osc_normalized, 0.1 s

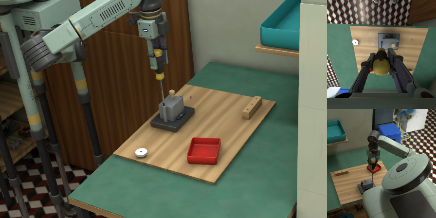R 625 -42 258, 0 -1 -100, -2 100 -1, 31. Base. Camera 1503 -1283 1008, -49 70 -52, 85 52 -11

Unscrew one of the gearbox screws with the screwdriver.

[0.000, 0.000, 0.000, 0.000, -0.002, 0.032, 1.00, 0.000, 0.000, 0.000]
